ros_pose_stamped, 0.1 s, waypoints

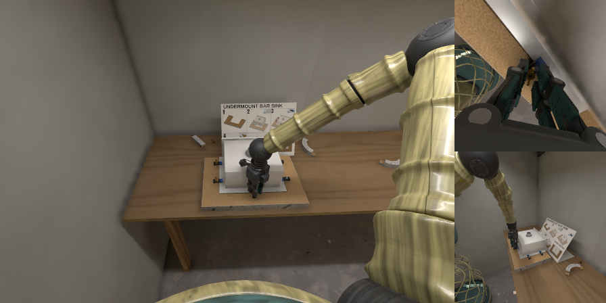R 592 -315 923, 0 0 -100, 31 -95 0, 17. Base. Head -19 41. Camera 129 -28 1609, 71 -24 -66, -32 -95 0
pose: {position: {x: 0.5915, y: -0.3146, z: 0.9225}, orientation: {x: 0.988, y: 0.156, z: 0.000, w: 0.002}}
gripper: {position: 0.0170}
base: {forward: 0.0000, left: 0.0000, turn_left: 0.000}
head: {pan: -0.329, tilt: 0.720}

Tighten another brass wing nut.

pose: {position: {x: 0.5920, y: -0.3150, z: 0.9223}, orientation: {x: 0.989, y: 0.150, z: 0.000, w: 0.002}}
gripper: {position: 0.0000}
head: {pan: -0.321, tilt: 0.729}
